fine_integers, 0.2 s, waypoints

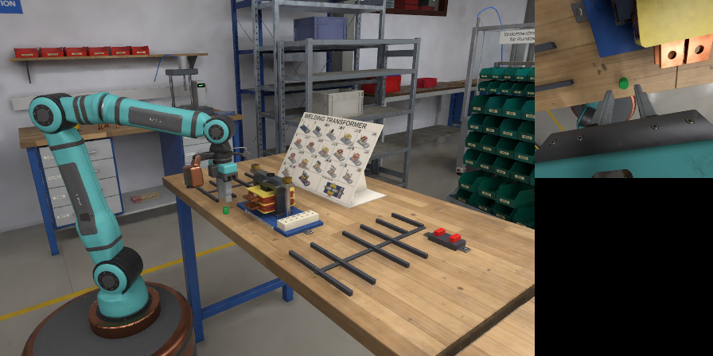R 299 -350 60, 0 0 -100, -22 -98 0, 36. Base. Camera -443 -1233 495, 70 65 -31, 67 -74 -3
29934,-34954,6005,31208,-3407,-19,3614,0,0,0

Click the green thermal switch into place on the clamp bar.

29973,-34910,4908,31209,-3397,-23,3614,1,-15,0
